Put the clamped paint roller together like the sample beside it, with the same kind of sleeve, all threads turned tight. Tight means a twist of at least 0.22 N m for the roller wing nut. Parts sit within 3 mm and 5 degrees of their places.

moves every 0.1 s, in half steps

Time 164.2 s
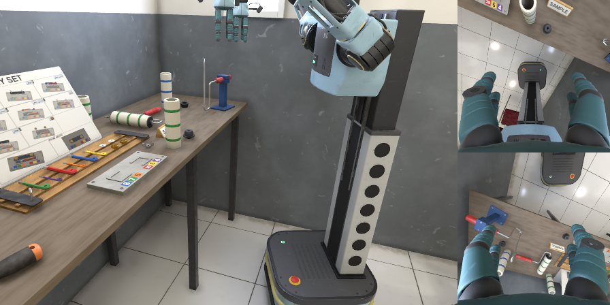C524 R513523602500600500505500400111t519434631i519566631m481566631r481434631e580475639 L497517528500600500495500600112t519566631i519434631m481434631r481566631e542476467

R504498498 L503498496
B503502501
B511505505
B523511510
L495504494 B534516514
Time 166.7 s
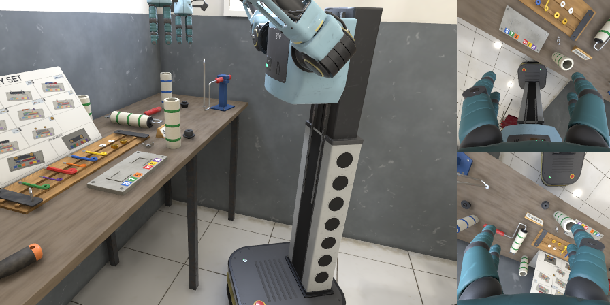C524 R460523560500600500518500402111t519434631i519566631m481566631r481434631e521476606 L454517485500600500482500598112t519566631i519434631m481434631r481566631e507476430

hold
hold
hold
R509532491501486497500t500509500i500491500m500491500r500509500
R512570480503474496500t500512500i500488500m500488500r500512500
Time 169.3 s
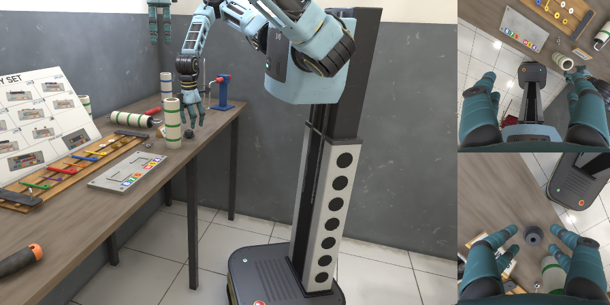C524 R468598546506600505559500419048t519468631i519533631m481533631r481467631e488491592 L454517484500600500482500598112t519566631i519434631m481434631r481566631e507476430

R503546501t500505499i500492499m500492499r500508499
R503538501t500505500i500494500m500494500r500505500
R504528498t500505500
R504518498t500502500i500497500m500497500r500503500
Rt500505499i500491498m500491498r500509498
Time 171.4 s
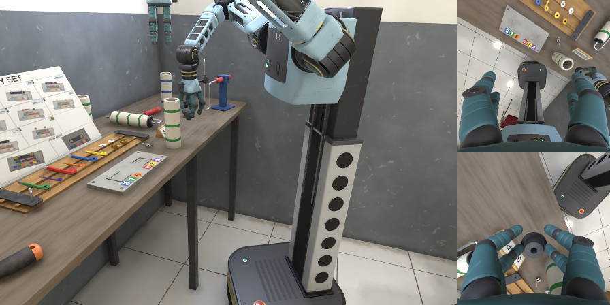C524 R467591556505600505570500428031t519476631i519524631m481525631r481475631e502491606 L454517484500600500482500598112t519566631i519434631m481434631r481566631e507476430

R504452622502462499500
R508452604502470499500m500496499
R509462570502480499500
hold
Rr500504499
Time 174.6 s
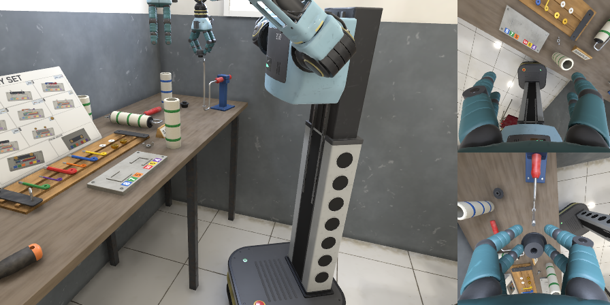C524 R473536617503600506589500455031t519476631i519524631m481524631r481476631e548478610 L454517484500600500482500598112t519566631i519434631m481434631r481566631e507476430

Rr500507499
Rm500494499
hold
hold
Rm500493499
R503500501
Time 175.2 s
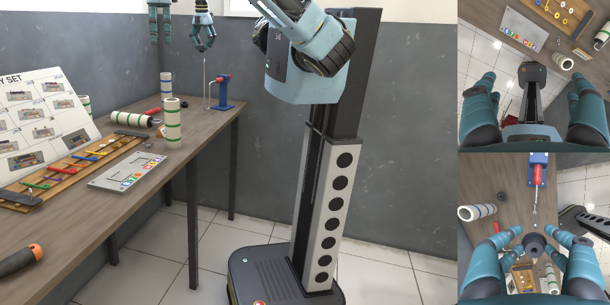C524 R474532620503600507590500456031t519476631i519524631m481525632r481476631e549477609 L454517484500600500482500598112t519566631i519434631m481434631r481566631e507476430

R509504509502500499500
R516512519503500501500e511514508
R520518521e515522512
R518524518m500493498e515528517
R513524512r500506498
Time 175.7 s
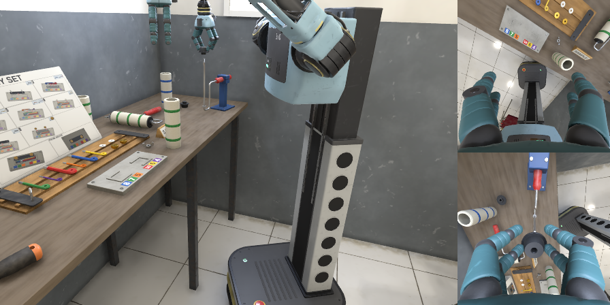C524 R476535623503600507590501455031t519476631i519524631m481524632r481476632e551480610 L454517484500600500482500598112t519566631i519434631m481434631r481566631e507476430

R509522504502500499500
R504518500m500493498
R504516498m500493498
R503516496
R504516498r500507498
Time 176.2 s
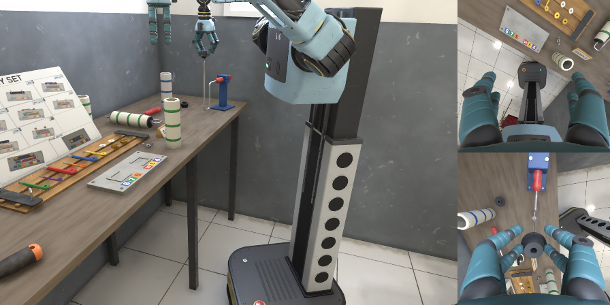C524 R476539624503600508590501456031t519476631i519524631m481524631r481475631e551481612 L454517484500600500482500598112t519566631i519434631m481434631r481566631e507476430

R504518498
R502516499
R501512497
Rm500493498
hold
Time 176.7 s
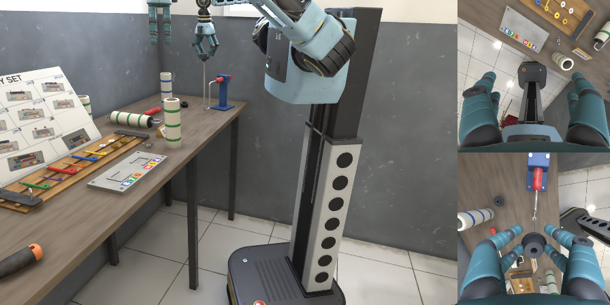C524 R476542624503600508590501456031t519476631i519524631m481524631r481476631e551482612 L454517484500600500482500598112t519566631i519434631m481434631r481566631e507476430

hold
R504498498r500507498
hold
R504500498
R504516498
R504532498502500499500
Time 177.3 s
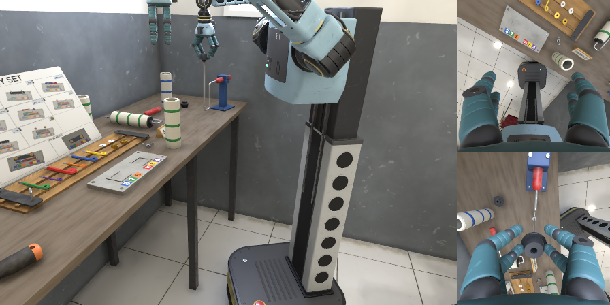C524 R476543624503600508590501455031t519476631i519524631m481524631r481476631e551482612 L454517484500600500482500598112t519566631i519434631m481434631r481566631e507476430

R501544497510500493500
R500546496521500489500
R498542492534500483500r500508499
R499536489543498478500
R499532489548498475500
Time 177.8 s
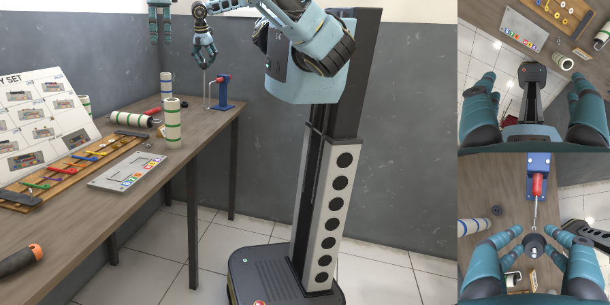C524 R476552623513596525590500456031t519476631i519524631m481524631r481476631e545480612 L454517484500600500482500598112t519566631i519434631m481434631r481566631e507476430

R499530489553500475500
R498532487553500475500
R498532487553500475500
R498534487553500475500
R498534487553500475500
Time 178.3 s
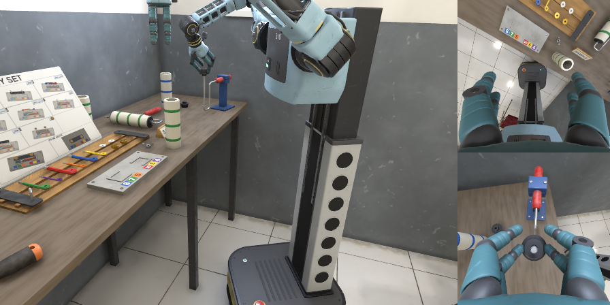C524 R476557622527580553590500456031t519476631i519524631m481524631r481476631e528479610 L454517484500600500482500598112t519566631i519434631m481434631r481566631e507476430

R498536487553500475500
R496538488550500475500r500507498e382528471
R497548490543498478500e383524456
R498560492534498483500e392530456
R501576493521498489500r500507498
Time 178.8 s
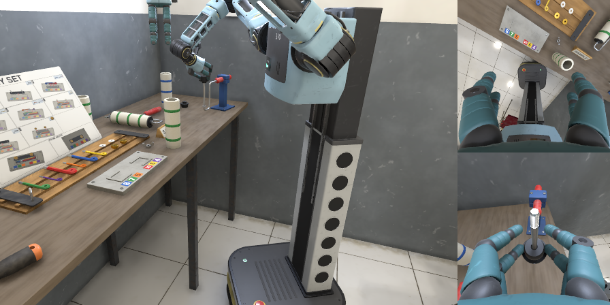C524 R475565621538553576590500456031t519476631i519524631m481525631r481477631e506484605 L454517484500600500482500598112t519566631i519434631m481434631r481566631e507476430

R502588495
R504594498
R504596498m500492498r500506498
R504592498
R504584498m500491497
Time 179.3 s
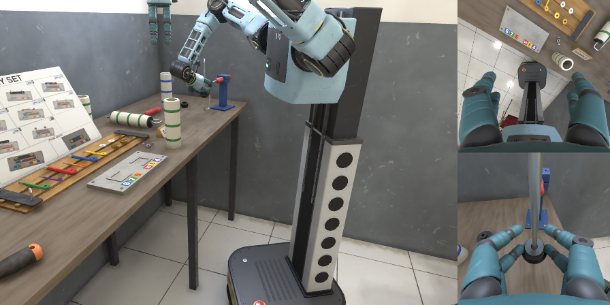C524 R475583621539549578590500456031t519476631i519524631m481525631r481477631e494494601 L454517484500600500482500598112t519566631i519434631m481434631r481566631e507476430

R504570498
R504554498
R504534498
Rm500492498
hold
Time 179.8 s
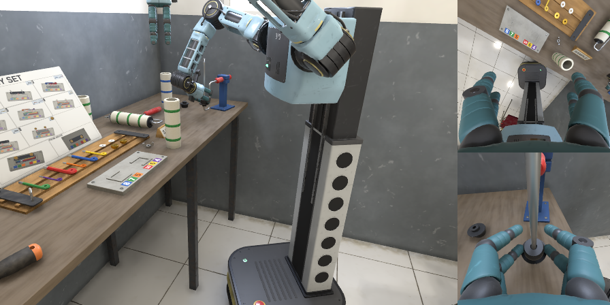C524 R475592621538550578590500456031t519476631i519524631m481524630r481476631e489500600 L454517484500600500482500598112t519566631i519434631m481434631r481566631e507476430

hold
hold
Rm500492499
Rt500494500i500507500m500499499r500500499
R501496497t500482500i500519500m500513501r500486500
Rt500478500i500522500m500522500r500477500
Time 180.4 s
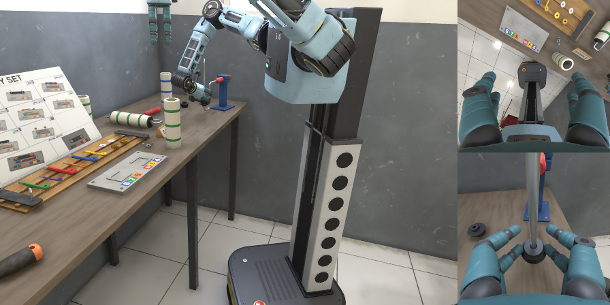C524 R475592621538550578590500456037t519473631i519526631m481524631r481475631e490500600 L454517484500600500482500598112t519566631i519434631m481434631r481566631e507476430

Rm500524500r500477500
Ri500510500m500515500r500486500
Rr500495500
hold
hold
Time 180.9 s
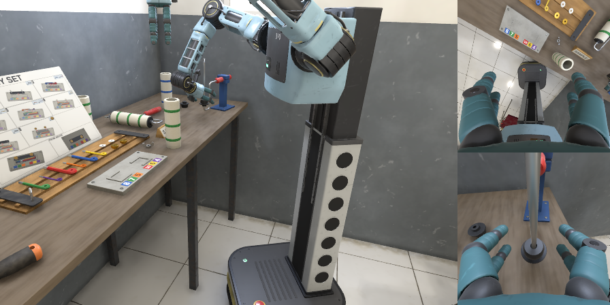C524 R475592620538550578590500456077t519453631i519547631m481547631r481453631e490500600 L454517484500600500482500598112t519566631i519434631m481434631r481566631e507476430

R489486474t500495500i500506500m500505500r500495500
R478470448
R466444421496500502500
R463424406489498505500
R472410411471496515500
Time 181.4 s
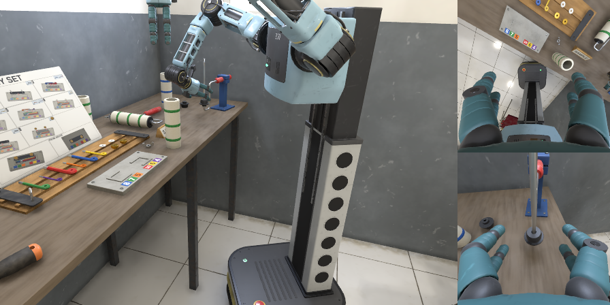C524 R470586611537552577590500456087t519448631i519552631m481552631r481448631e488497596 L454517484500600500482500598112t519566631i519434631m481434631r481566631e507476430

R484408421451492523500
R494412427432490530500
R499416424424488532500
R498422413420486532500e635538597
R497426401420486532500e617568584
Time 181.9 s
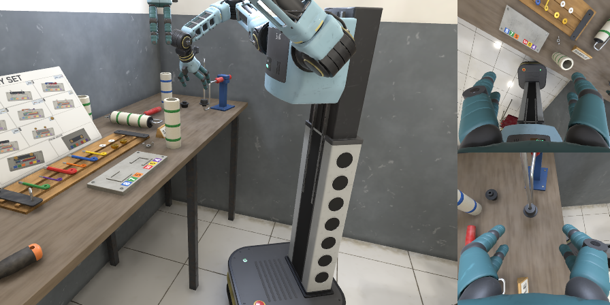C524 R467569594519586547593500463087t519448631i519552631m481552631r481448631e509491611 L454517485500600500482500598112t519566631i519434631m481434631r481566631e507476430

R493430385417484531500e590586566
R488434376416484529500
R484440367415484528500
R481448362414484526500
R477456359416486525500
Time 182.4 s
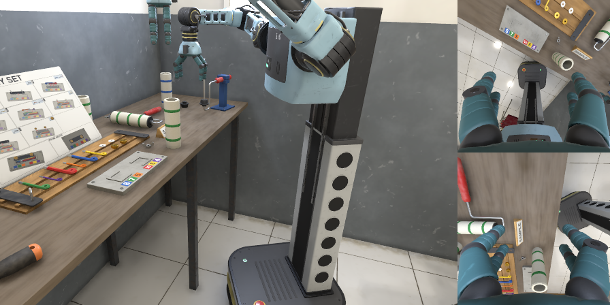C524 R464558569499600496596500472087t519448631i519552631m481552631r481448631e523504620 L454517484500600500482500598112t519566631i519434631m481434631r481566631e507476430

R473464354413486524500
R469474356413486522500
R468484359412486520500
R469496365411486519500
R470508376414488517500
